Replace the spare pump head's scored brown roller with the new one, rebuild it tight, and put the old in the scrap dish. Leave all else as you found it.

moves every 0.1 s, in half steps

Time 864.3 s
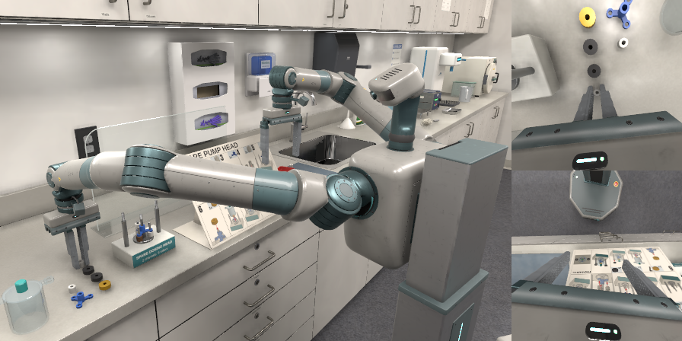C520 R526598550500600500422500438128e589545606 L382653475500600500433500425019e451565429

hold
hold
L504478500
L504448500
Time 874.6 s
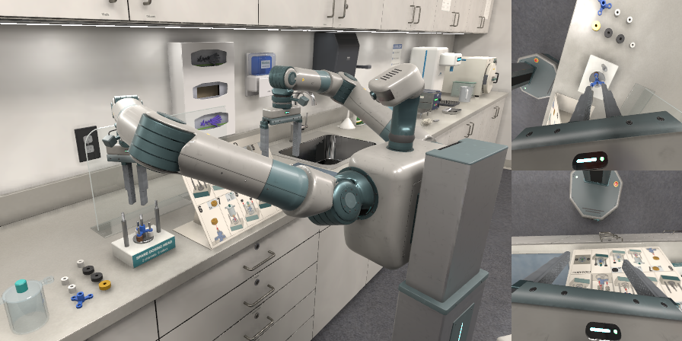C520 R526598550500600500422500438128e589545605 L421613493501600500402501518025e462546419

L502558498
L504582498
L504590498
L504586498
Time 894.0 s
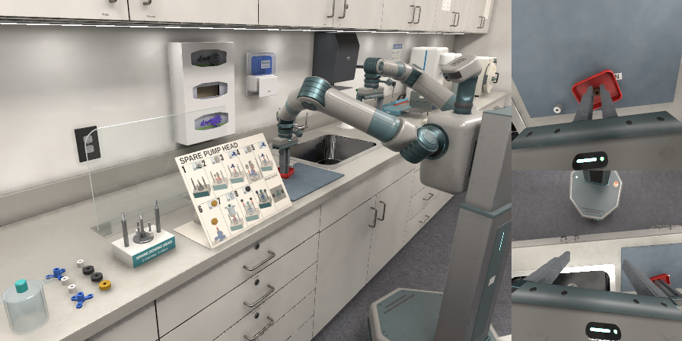C520 R635598676500600500418500443128e701545728 L538650656500600500434500425016e558547581

L502500500500500500514
hold
hold
hold
L504492500
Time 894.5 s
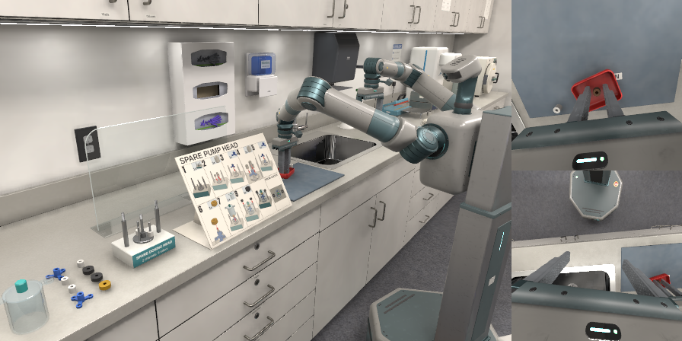C520 R635598677500600500418500443128e701545728 L538650656500600500434500425030e558547581

L504468500
L504442502
L512422519
L522420540
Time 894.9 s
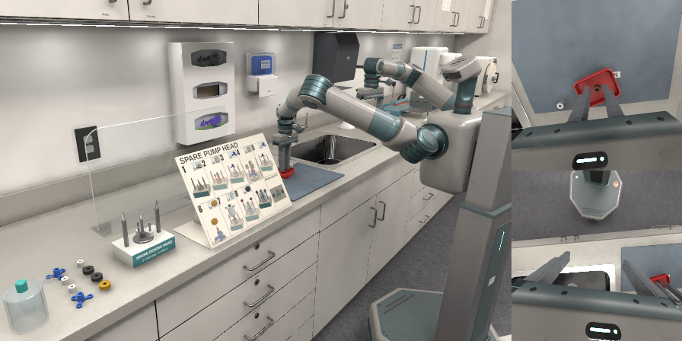C520 R635598676500600500418500443128e701545728 L539644657500600500434500425030e559544580

L537442577
L550470604
L555496615e515500615
L552510610e506522606
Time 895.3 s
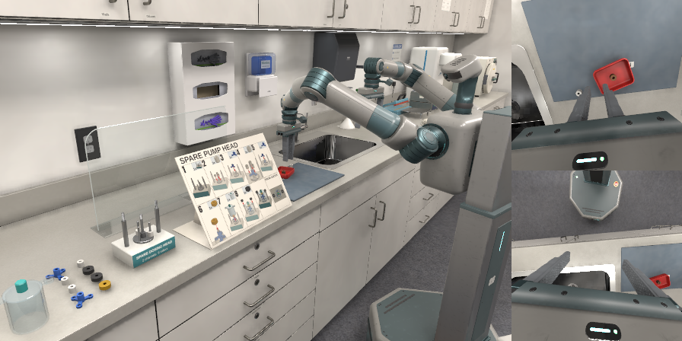C520 R635598677500600500418500443128e701545728 L545637670500600499434500425030e562540593

L542522585e499532580
L529530554
L517526529
hold
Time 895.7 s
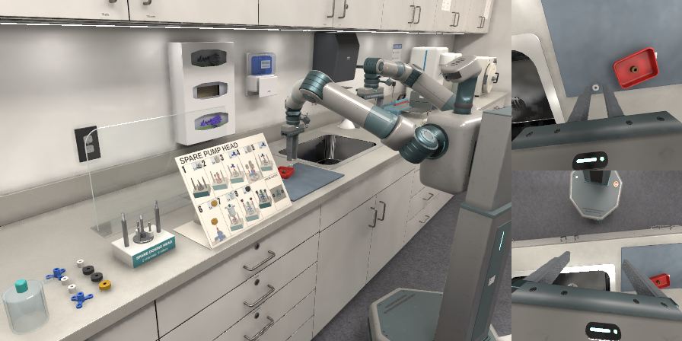C520 R635598676500600500418500443128e701545728 L550641681500600499434500425030e562544603

hold
hold
hold
hold
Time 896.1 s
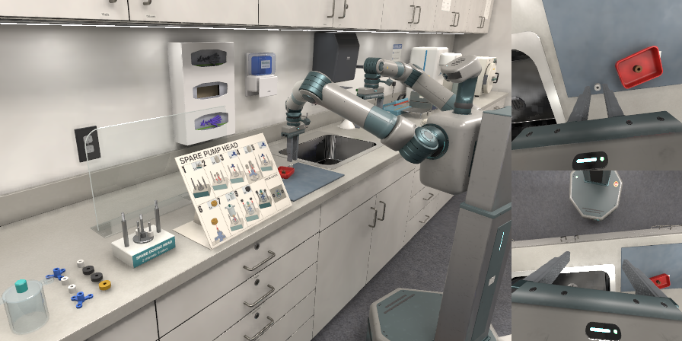C520 R635598676500600500418500443128e701545728 L550642682500600500434500425030e562544603

L500514498
L500530496
L500542496
L500542498
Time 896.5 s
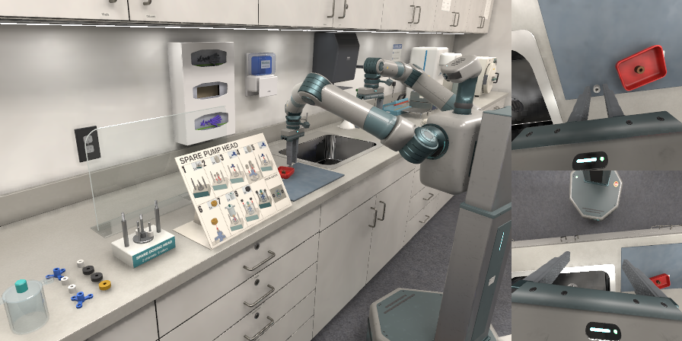C520 R635598676500600500418500443128e701545728 L549647682500600500434500425030e561546604

L502532500
L504522500
L504510500
L504504500500500500481
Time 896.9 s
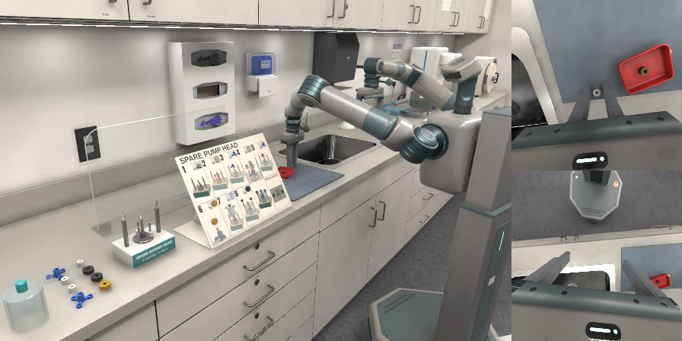C520 R635598676500600500418500443128e701545728 L549651682500600500434500425024e561548605

L502500500
hold
hold
L502498500500500502493
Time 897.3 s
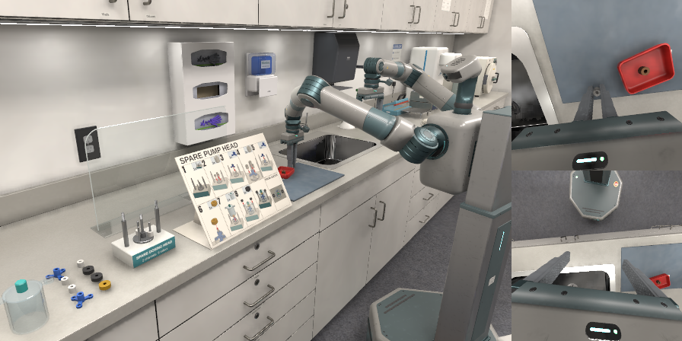C520 R635598676500600500418500443128e701545728 L549651682500600500434500425016e561548605

hold
hold
L504498500500500500500
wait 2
L502470498
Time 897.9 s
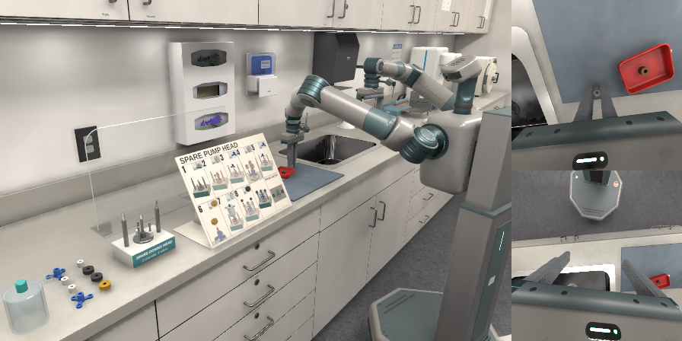C520 R635598676500600500418500443128e701545728 L549651682500600500434500425016e561548605

L502440498
L502408500
L504392498
L501386494
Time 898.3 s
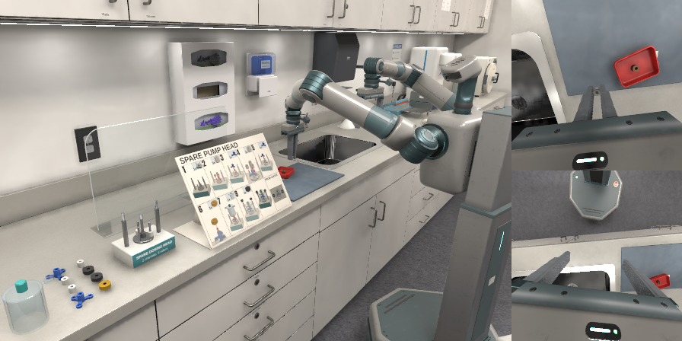C520 R635598676500600500418500443128e701545728 L549640682500600500434500425016e562544603

L497386484500504500500
L485388463500518500500
L474390440500538500500
L464394417500554500500
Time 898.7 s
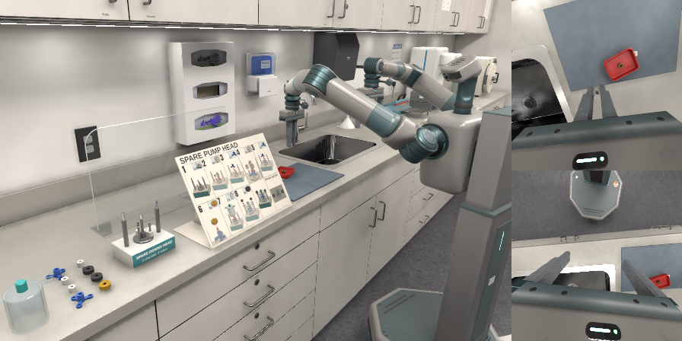C520 R635598677500600500418500443128e701545728 L546621676500600501426500433016e564538595

L457398400498562500500
L452400392498564500500
L450400390498564500500
L450400390498566500500
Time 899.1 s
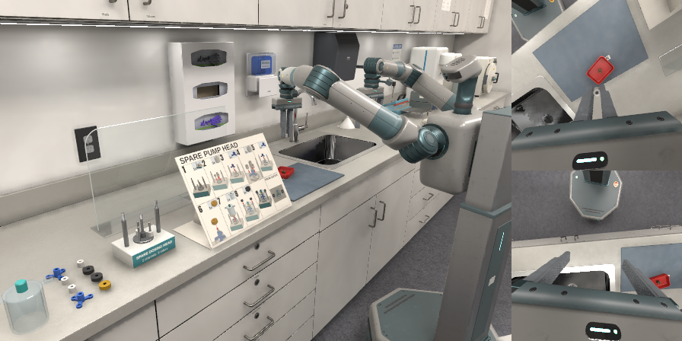C520 R635598676500600500418500443128e701545728 L540607662500600501409500458016e563537579

L450402390498566500500
L450402388498566500500
L450402390498566502500
L454408396498562502500
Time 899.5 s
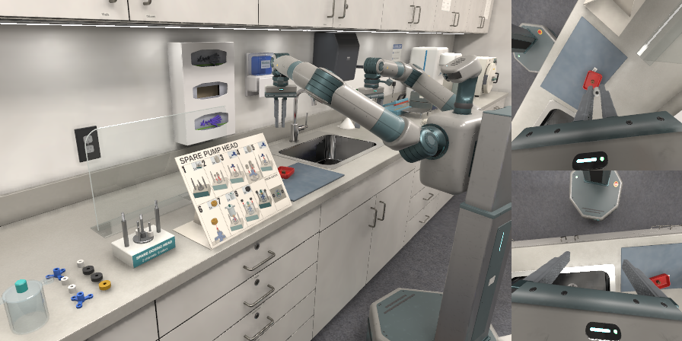C520 R635598676500600500418500443128e701545728 L530590643500600501400500498016e563538567

L459418405498556502500
L467432423498544500500
L475448442498534500500e511488485
L485466463498522500500e510484495
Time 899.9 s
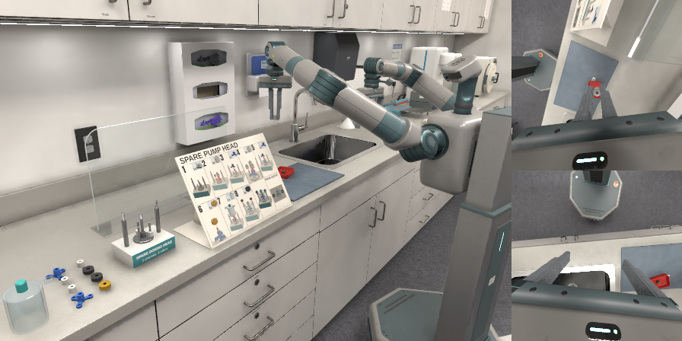C520 R635598676500600500418500443128e701545728 L525580631501600501402500522016e564538560

hold
L501490492
hold
hold
hold
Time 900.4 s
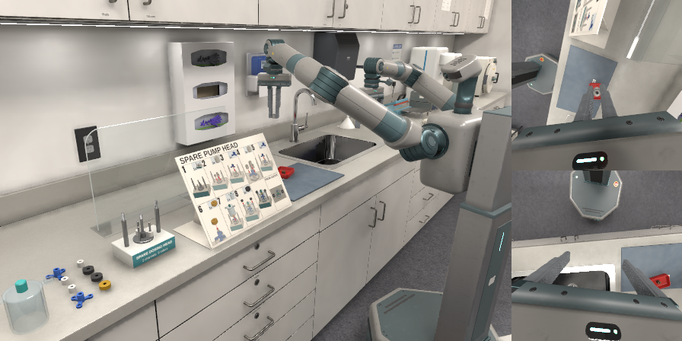C520 R635598676500600500418500443128e701545728 L524579629500600500403500525016e565537559

B500501500
B499506500
B497512500
B496518501
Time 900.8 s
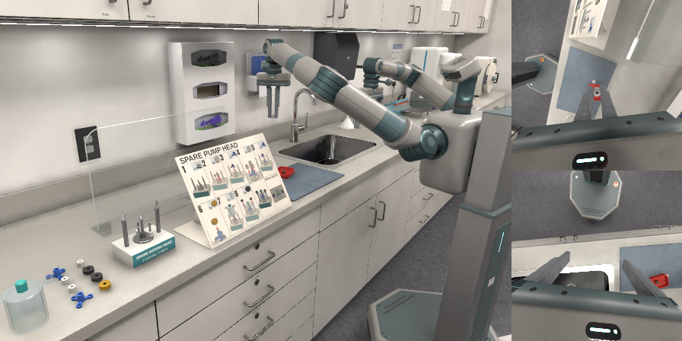C520 R634598675500600500418500443128e699545726 L523578628500600500403500525016e564537558

B494524501
B493531501
B492537501
B491542502
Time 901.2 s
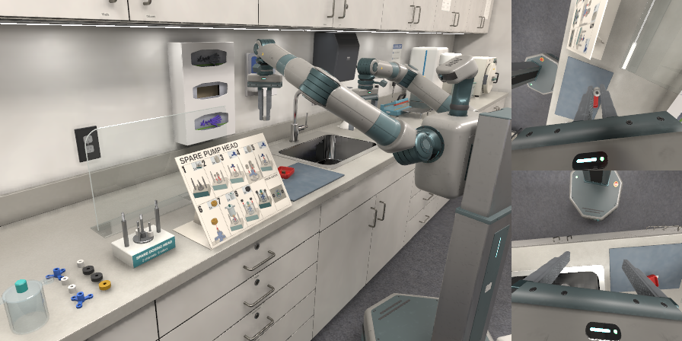C520 R624598664500600500418500443128e691545717 L513579616500600500403500525016e555537548

B489547502
B488551502
B487556502
B486559503
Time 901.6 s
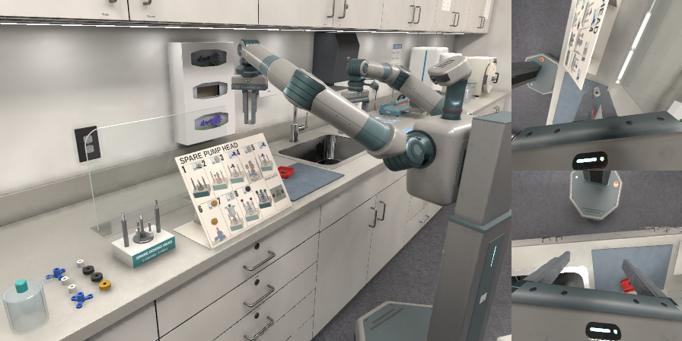C520 R608598647500600500418500442128e676545701 L498579598500600500403500524016e541537531

B486563503
B485565503
B485568503
B484569503
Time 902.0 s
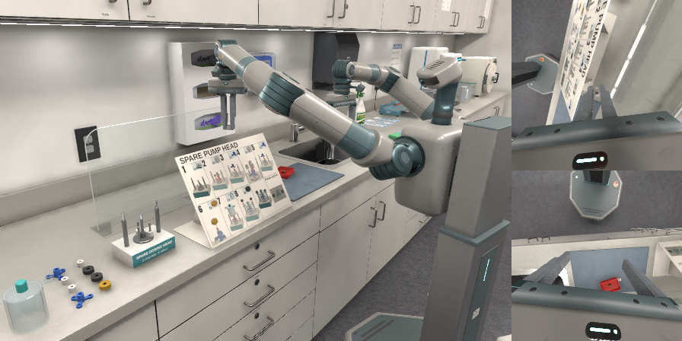C520 R592598628500600500419500442128e656545681 L481579579500600500403500523016e523537510

B484570503
B484570503
B484570503
B484569502
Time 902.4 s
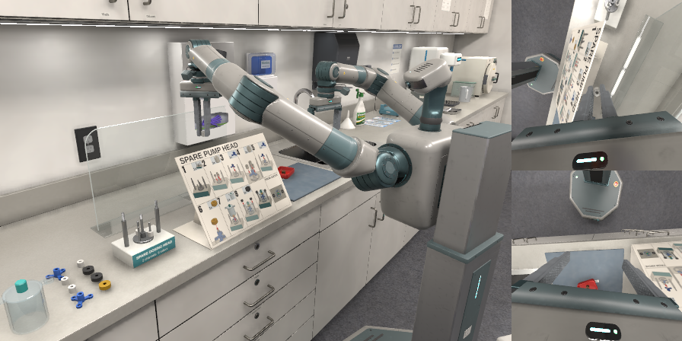C520 R571598605500600500419500441128e636545658 L461579555500600500403500522016e504537486

B485567502
B486565503
B486563503
B486560502
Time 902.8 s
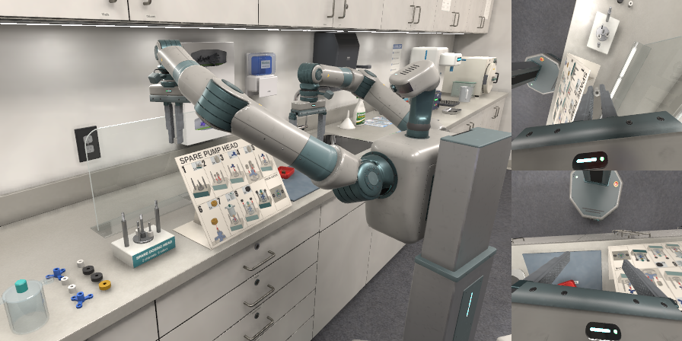C520 R550598581500600500420500440128e617545637 L441579530500600500402500522016e486537464

B487556502
B488551503
B490547502
B491542502
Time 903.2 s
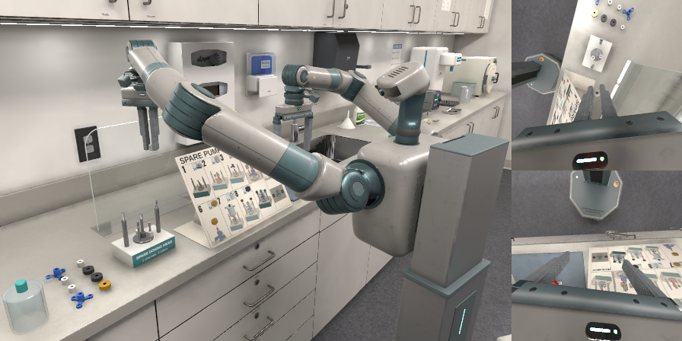C520 R536598564500600500420500440128e601545620 L427579512500600500402500521016e472537446

B492537501
B493531501
B494525501
B495518501
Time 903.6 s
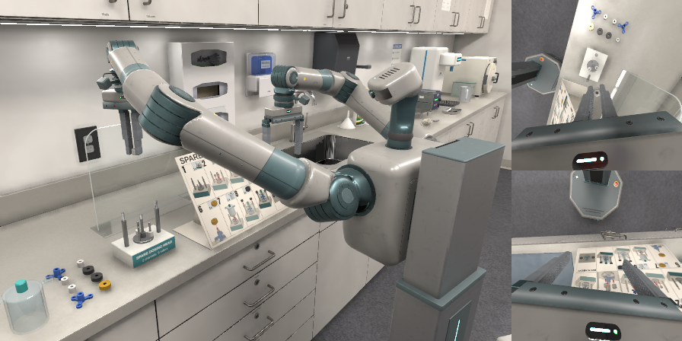C520 R527598554500600500420500439128e592545610 L418579502501600500402500521016e463536435

B497512501
hold
hold
hold
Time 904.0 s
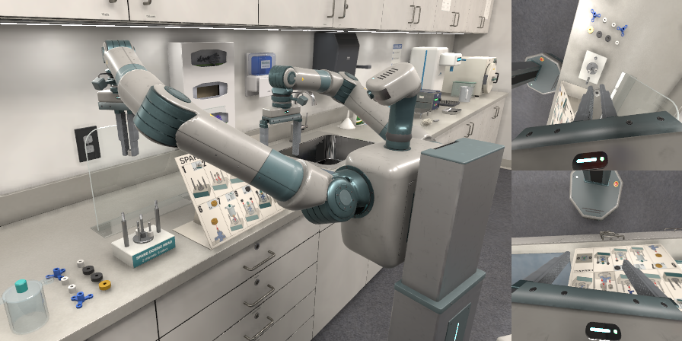C520 R526598553500600500420500439128e590545607 L417579501500600500402500521016e461536433

hold
hold
hold
hold
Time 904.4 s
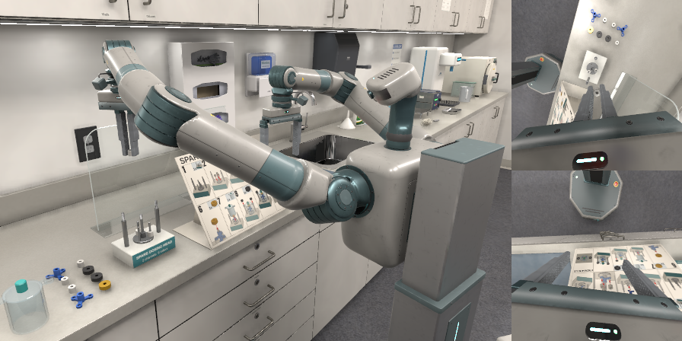C520 R526598552500600500420500439128e590545607 L417579500500600500402500521016e461537432

hold
hold
L508522490
L509548476
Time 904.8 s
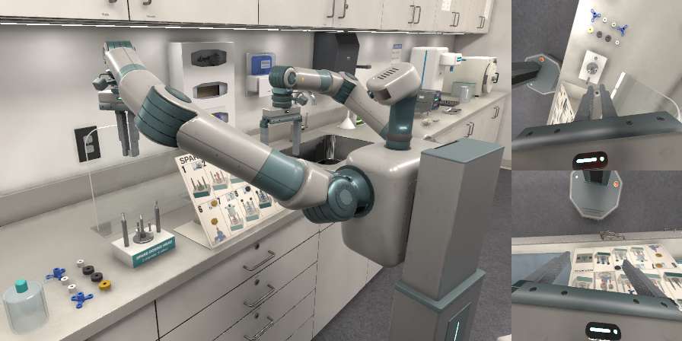C520 R526598553500600500420500439128e590545607 L417580500500600500402500521016e461537432

L512582459500498500500
L514604451
L518618449500498500500
L518626451500498500500
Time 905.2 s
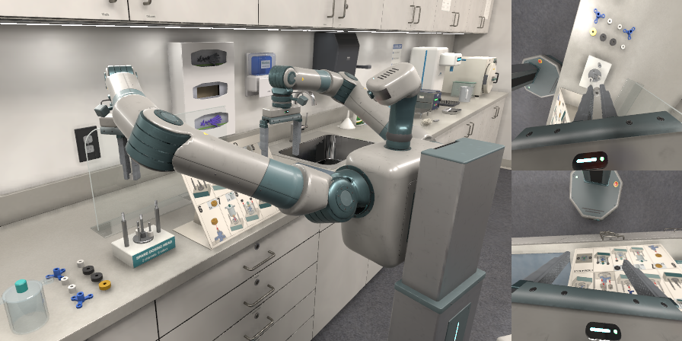C520 R526598552500600500420500439128e590545607 L419596493500600500402500520016e459546422

L516624461500498500500
L513620473
L509612486
L506606494e487558483
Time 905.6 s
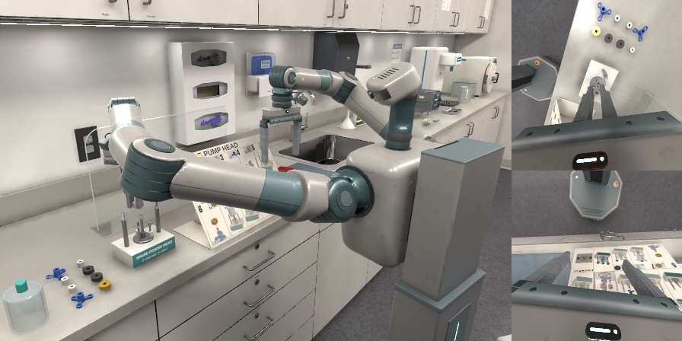C520 R526598553500600500420500439128e590545607 L420613489500600500402500519016e457558413

L504590498e488548491
L504572498
L504544498
hold
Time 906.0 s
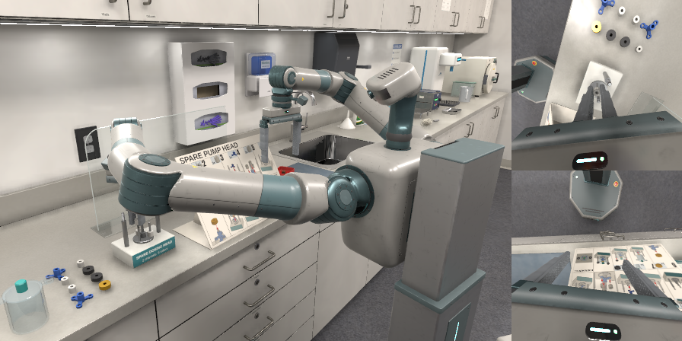C520 R526598553500600500420500439128e590545607 L420627488500600500402500519016e456565412

hold
hold
hold
L502500500
L500502498
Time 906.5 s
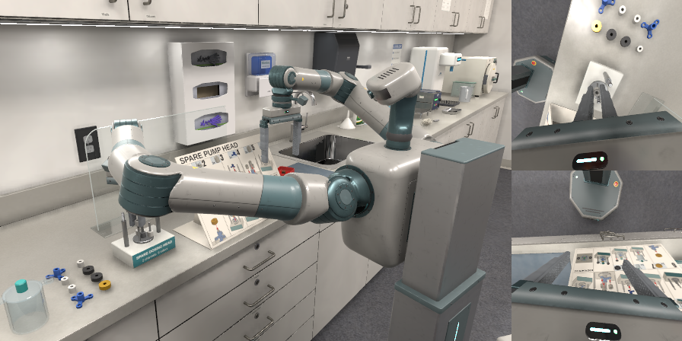C520 R526598553500600500420500439128e590545607 L421628489500600500402500519016e456565411

L500506498
L502508498
L502510500
L504512500
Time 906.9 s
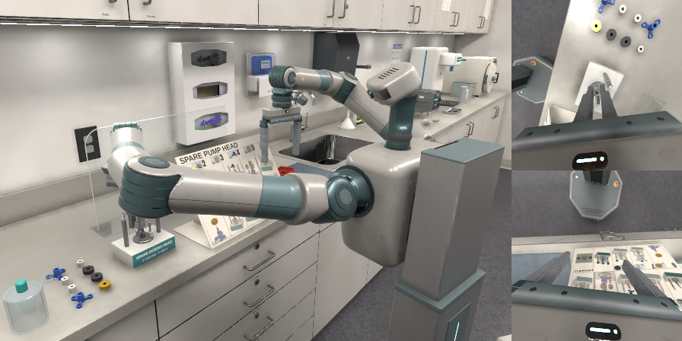C520 R526598553500600500420500439128e590545607 L420629488500600500402500519016e456566411

L502512500
L504514500
L502512500
L504512500
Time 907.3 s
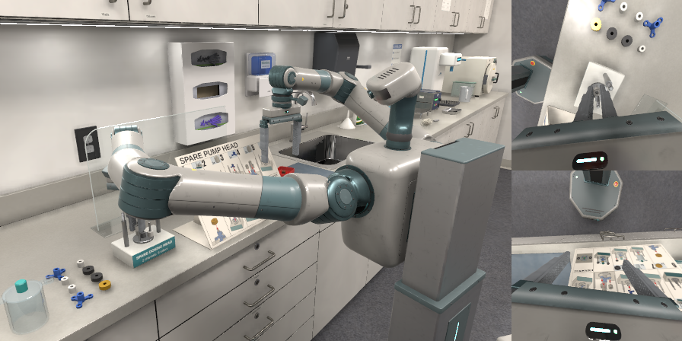C520 R526598553500600500420500439128e590545607 L420632488500600500402500519016e456567411

L504512498
L504512498
L502512498
L502512500
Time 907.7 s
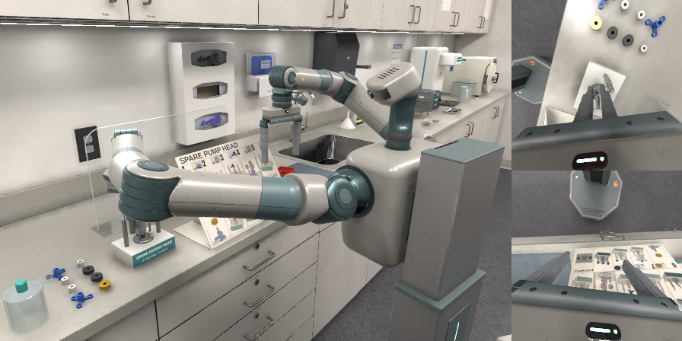C520 R526598553500600500420500439128e590545607 L420634488500600500402500519016e456568411

L502514500
L504514500
L504512500
L504512500
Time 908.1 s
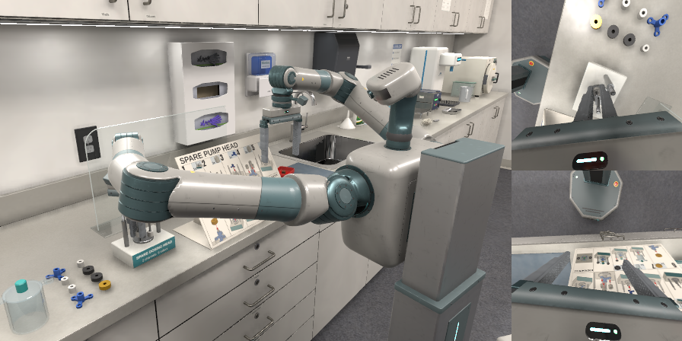C520 R526598553500600500420500439128e590545607 L420636488500600500402500519016e455568411

L504512500
L502512498
L502512498
L502512500
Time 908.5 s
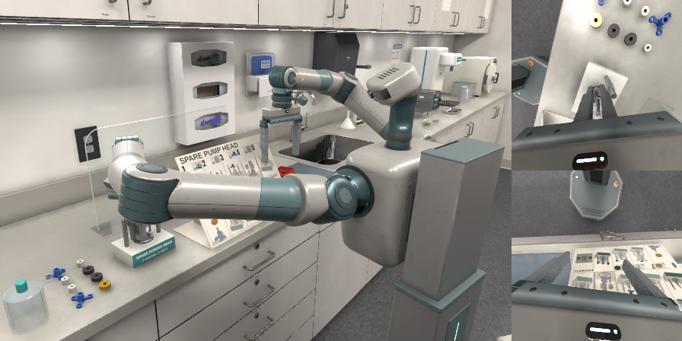C520 R526598553500600500420500439128e590545607 L420639488500600500402500519016e455569411

L504510500
hold
hold
hold
L502498498500500500511
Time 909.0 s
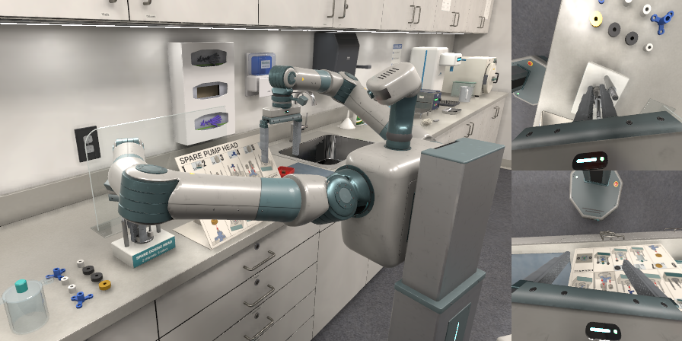C520 R526598553500600500420500439128e590545607 L420640488500600500402500519016e455570411

hold
hold
hold
L504492500
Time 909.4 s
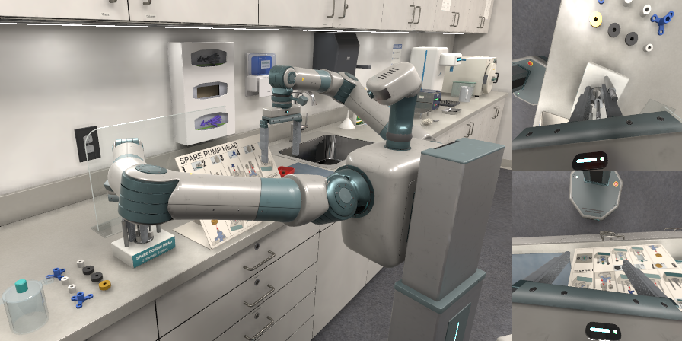C520 R526598553500600500420500439128e590545607 L420640488500600500402500519027e455570411

L504466500
L504434500
L502404500
L504384500
